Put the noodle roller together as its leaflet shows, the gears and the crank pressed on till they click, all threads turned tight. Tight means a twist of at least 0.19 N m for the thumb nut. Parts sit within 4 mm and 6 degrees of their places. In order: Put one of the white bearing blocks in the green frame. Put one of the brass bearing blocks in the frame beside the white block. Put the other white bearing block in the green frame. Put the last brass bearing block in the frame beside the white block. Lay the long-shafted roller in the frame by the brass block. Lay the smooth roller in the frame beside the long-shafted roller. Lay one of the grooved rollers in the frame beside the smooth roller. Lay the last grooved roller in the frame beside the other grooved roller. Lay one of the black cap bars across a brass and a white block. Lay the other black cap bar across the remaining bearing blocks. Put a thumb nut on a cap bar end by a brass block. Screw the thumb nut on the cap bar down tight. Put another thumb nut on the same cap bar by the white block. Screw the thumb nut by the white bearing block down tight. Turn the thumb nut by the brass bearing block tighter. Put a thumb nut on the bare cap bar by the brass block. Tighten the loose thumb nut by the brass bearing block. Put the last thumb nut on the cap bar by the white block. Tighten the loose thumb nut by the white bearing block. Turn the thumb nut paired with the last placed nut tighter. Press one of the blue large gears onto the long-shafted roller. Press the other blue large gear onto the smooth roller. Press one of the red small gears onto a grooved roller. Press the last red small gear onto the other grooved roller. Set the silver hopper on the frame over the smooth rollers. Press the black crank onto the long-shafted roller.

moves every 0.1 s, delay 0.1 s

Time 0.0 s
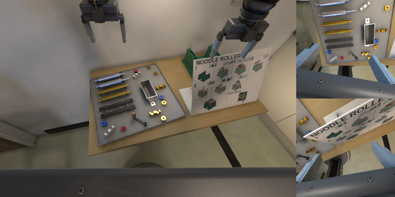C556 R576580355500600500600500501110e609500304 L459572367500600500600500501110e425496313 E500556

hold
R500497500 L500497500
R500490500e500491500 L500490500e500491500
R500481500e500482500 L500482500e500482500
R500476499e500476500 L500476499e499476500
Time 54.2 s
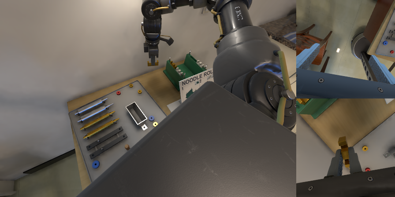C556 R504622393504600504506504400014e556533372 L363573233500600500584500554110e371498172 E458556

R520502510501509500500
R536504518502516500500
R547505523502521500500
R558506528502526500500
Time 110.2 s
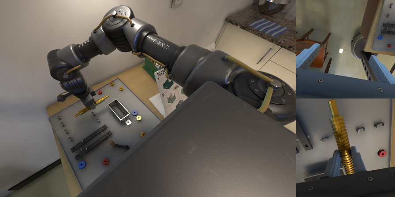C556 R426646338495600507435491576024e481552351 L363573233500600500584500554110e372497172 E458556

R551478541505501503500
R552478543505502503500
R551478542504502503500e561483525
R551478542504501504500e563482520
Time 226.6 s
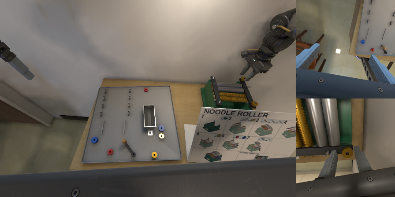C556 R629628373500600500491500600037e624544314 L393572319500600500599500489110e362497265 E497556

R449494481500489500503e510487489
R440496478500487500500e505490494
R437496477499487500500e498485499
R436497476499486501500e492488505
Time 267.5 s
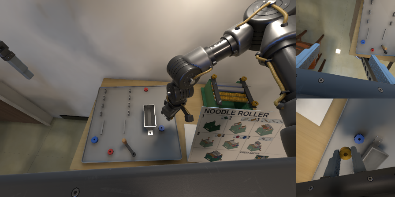C556 R528642320500600500431500428024e577540335 L393572319500600500599500489110e362497265 E497556

R554477533500465500500e556476479
R560477524501465500500e556478474
R563478515500466500500e555481470
R565478508500467500500e559491465
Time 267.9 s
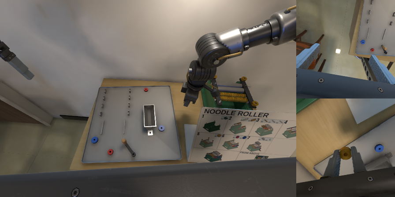C556 R549633335500600500472500404024e600531327 L393572319500600500599500489110e362497265 E497556

R565479503500468499500e558497462
R564481500500470499500e552498460
R560483499500472499500e543496461
R549490499500477499500e532498468
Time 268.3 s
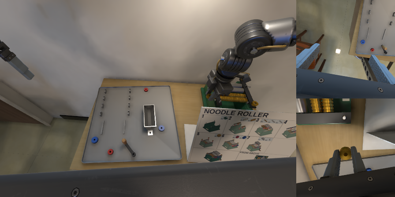C556 R575625337500600500516500401024e623528312 L393572319500600500599500489110e362497265 E497556

R536497499500483499500
R520507500500490499500
R509514501500495500500
R502512501
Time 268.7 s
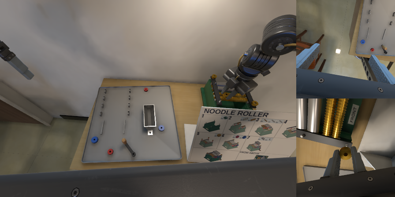C556 R590623337500600501540500408024e633529302 L393572319500600500599500489110e362497266 E497556

hold
hold
hold
hold
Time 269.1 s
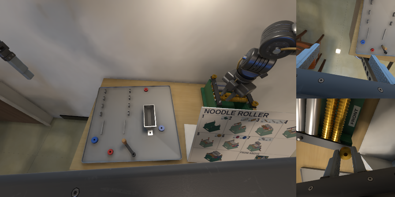C556 R591627337500600500541500409024e633530302 L393572319500600500599500489110e362497265 E497556

hold
R498502500
R497503499
R496504498
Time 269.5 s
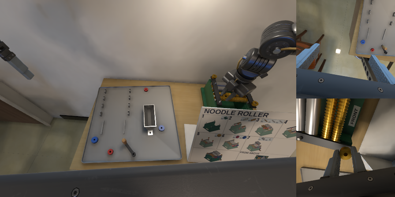C556 R591627337500600500541500409024e633531302 L393572319500600500599500489110e362497265 E497556

R495504497499499500500
R495504497
R496504498
R497504499e500507502
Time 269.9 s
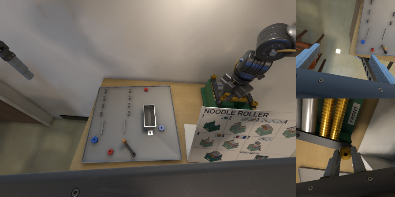C556 R589628336500600500542500409024e632531304 L393572319500600500599500489110e362497265 E497556

R499504500e500510502
R500504500e501508501
R501503500
hold
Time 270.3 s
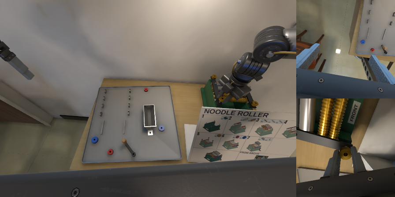C556 R589630336500600499542499409024e633534305 L393572319500600500599500489110e362497265 E497556

R500501499
R500503499
R500504500
R500505500
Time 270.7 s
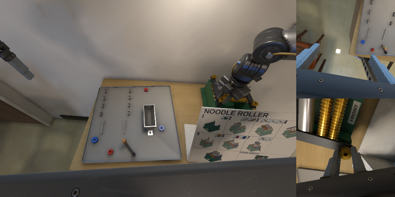C556 R589631336500600500542500409024e633535305 L393573319500600500599500489110e362497265 E497556

R500504500
R500503500
hold
hold
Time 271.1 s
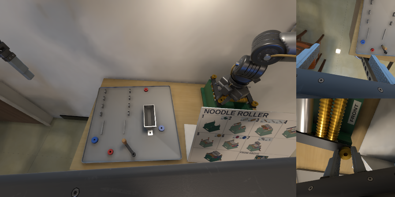C556 R589633336500600499542499409024e632536305 L393572319500600500599500489110e362497265 E497556

R500500500500517499500
R500500500500536499500
R500500500501551499500
R500500499501558499500e500502500
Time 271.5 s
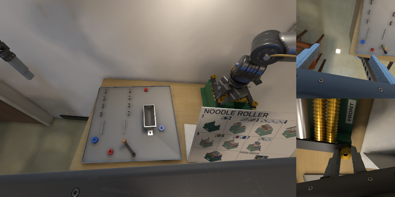C556 R589633336500600499520499402024e633537305 L393572319500600500599500489110e362497265 E497556

R500500499501561500500
R500500499501563500500
R500500499501563499500
R500500499501564499500e499502501
